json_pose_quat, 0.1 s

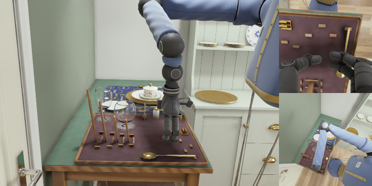R 500 171 57, 0 -1 -100, -18 98 -1, 20, tips 0 -22 158, 15 20 160, -15 20 160. Base. Camera 474 1110 510, 15 -95 -28, -99 -16 3
{"arm": {"position": [0.500, 0.171, 0.057], "rotation": [0.003, 0.091, -0.996, 0.004], "gripper": 0.020, "thumb": [0.000, -0.022, 0.158], "index": [0.015, 0.020, 0.160], "middle": [-0.015, 0.020, 0.160]}, "base": [0.000, 0.000, 0.000]}

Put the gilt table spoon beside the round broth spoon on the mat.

{"arm": {"position": [0.490, 0.220, 0.052], "rotation": [0.001, 0.091, -0.996, 0.000], "gripper": 0.021, "index": [0.015, 0.021, 0.160]}}
